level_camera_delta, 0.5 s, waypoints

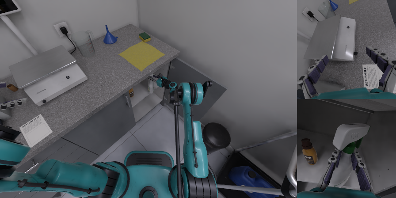R 20 787 762, -67 24 70, 72 1 69, 29. L -600 442 326, 26 64 72, 83 23 -51, 116. Camera 1510, 0 84 55, 100 0 0

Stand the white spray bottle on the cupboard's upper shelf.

R459510542500500500490 L500500499500500500500
